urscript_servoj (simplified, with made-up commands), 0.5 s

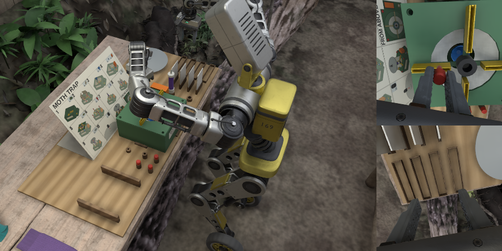R joints 114 65 -106 94 -80 95 -62, 446 -364 217, 0 0 -100, 100 1 0, 55. L joints 108 17 -102 80 -71 88 -44, 482 48 214, -1 0 -100, -97 25 1, 18. Torso joints 348. Base. Camera -113 1003 1289, 24 -60 -76, -92 -40 3
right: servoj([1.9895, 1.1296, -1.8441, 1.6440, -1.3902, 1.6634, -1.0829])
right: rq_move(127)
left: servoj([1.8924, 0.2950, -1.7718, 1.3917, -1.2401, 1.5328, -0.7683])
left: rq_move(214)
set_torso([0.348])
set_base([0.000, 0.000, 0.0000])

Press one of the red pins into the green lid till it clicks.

right: servoj([1.9894, 1.1293, -1.8438, 1.6438, -1.3893, 1.6637, -1.0827])
left: servoj([1.7774, -0.0518, -1.7762, 0.9046, -1.2716, 1.5310, -0.8976])
left: rq_move(254)
set_base([0.000, 0.000, -0.0004])
